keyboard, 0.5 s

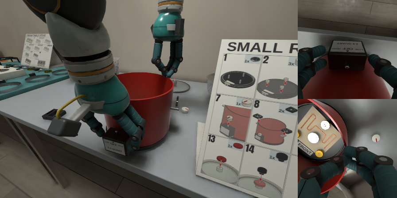R 52 99 349, 1 100 0, 86 0 52, 0, tips 0 -1 143, 12 2 145, -12 3 145. L -72 195 183, 3 99 15, -95 -1 31, 66, tips 0 42 145, 12 -41 146, -12 -41 146. Base. Head -8 29. Camera 272, 0 48 88, 100 0 0

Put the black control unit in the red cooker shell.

R> d1 r20 index 0 1 0 L> r20 z6
